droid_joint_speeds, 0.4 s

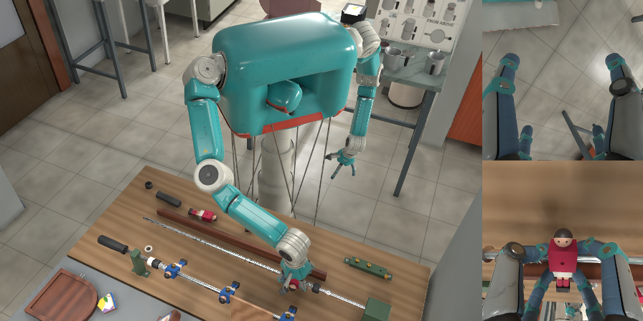R joints 55 22 -49 52 -114 82 32, 534 -162 874, -10 17 -98, -100 0 10, 37, tips 0 -26 122, 29 0 122, 0 25 122, -23 0 121. L joints -27 35 -44 77 -154 50 -116, -69 358 588, -33 -1 -94, -74 -61 27, 126, tips 0 73 123, 73 0 123, 0 -73 123, -73 0 123. Torso joints 569. Base. Camera 1123 -531 2032, -67 23 -70, 34 94 -1

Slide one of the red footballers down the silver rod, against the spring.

[0.17, -0.22, -0.04, -0.42, -0.03, -0.10, -0.12, 0.82, 0.000, 0.000, 0.000, 0.000, 0.000, 0.000, -0.003, -0.001, -0.001, 0.000, 0.003, 0.000, 0.00, 0.00, 0.00, 0.00, 0.00, 0.00, 0.00, 0.00, 0.000, 0.000, 0.000, 0.000, 0.000, 0.000, 0.000, 0.000, 0.000, 0.000, 0.000, 0.000, 0.000, 0.000, 0.000, 0.000]
